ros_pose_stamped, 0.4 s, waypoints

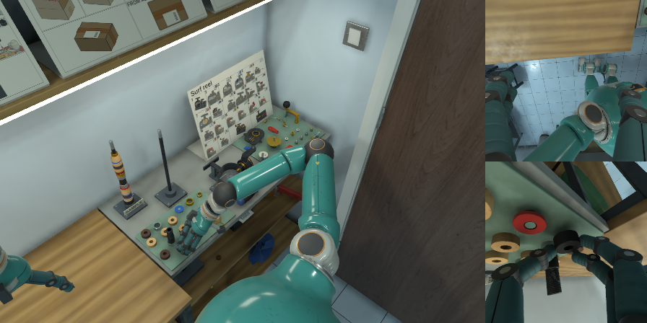R 458 -63 40, 23 58 -78, -83 54 15, 22, tips 0 -20 144, 12 24 147, -12 14 144. L 293 328 396, 0 0 -100, 0 -100 0, 126, tips 0 75 145, 12 -74 147, -12 -74 147. Base. Camera -176 228 1058, 55 -46 -70, -64 -77 1
right_pose: {position: {x: 0.4576, y: -0.0635, z: 0.0401}, orientation: {x: -0.427, y: 0.841, z: 0.217, w: 0.249}}
right_gripper: {position: 0.0219}
right_thumb: {thumb_x: 0.0000, thumb_y: -0.0199, thumb_z: 0.1442}
right_index: {index_x: 0.0115, index_y: 0.0238, index_z: 0.1468}
right_middle: {middle_x: -0.0115, middle_y: 0.0143, middle_z: 0.1440}
left_pose: {position: {x: 0.2926, y: 0.3277, z: 0.3961}, orientation: {x: 1.000, y: 0.000, z: 0.000, w: 0.000}}
left_gripper: {position: 0.1261}
left_thumb: {thumb_x: 0.0000, thumb_y: 0.0751, thumb_z: 0.1454}
left_index: {index_x: 0.0115, index_y: -0.0741, index_z: 0.1465}
left_middle: {middle_x: -0.0115, middle_y: -0.0741, middle_z: 0.1465}
base: {forward: 0.0000, left: 0.0000, turn_left: 0.000}

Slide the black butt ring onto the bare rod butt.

right_pose: {position: {x: 0.4711, y: -0.0721, z: 0.1095}, orientation: {x: -0.417, y: 0.847, z: 0.214, w: 0.252}}
right_gripper: {position: 0.0071}
right_thumb: {thumb_x: 0.0000, thumb_y: -0.0122, thumb_z: 0.1415}
right_index: {index_x: 0.0115, index_y: 0.0115, index_z: 0.1436}
right_middle: {middle_x: -0.0115, middle_y: 0.0140, middle_z: 0.1436}
